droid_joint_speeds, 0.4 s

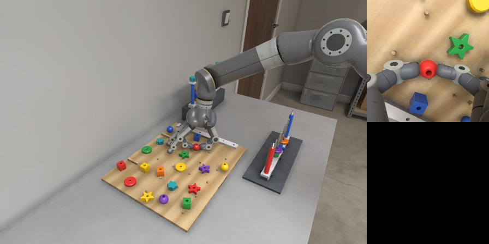R joints 24 69 16 54 -22 69 -69, 769 -146 21, 4 21 -98, 83 54 15, 22, tips 0 -24 157, 30 104 172, 0 22 159, -30 104 172. Torso joints 778. Base. Camera 469 536 595, 40 -76 -52, -88 -47 1

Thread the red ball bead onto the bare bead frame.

[0.05, -0.22, 0.00, 0.22, 0.03, -0.01, 0.06, 0.95, 0.000, 0.002, 0.000, 0.000, -0.012, 0.004, 0.000, -0.003, -0.001, 0.000, -0.008, 0.002, 0.000, 0.000, 0.000, 0.000]
